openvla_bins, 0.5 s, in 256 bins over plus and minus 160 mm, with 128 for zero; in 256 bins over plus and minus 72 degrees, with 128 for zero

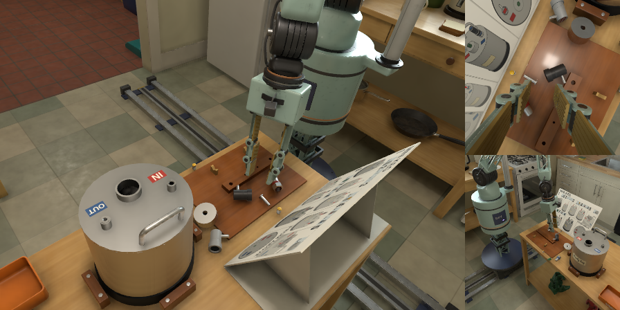R 75 38 878, -15 84 53, -87 -36 33, 46. Camera 720, 9 -72 -69

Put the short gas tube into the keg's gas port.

131 132 127 132 134 132 67
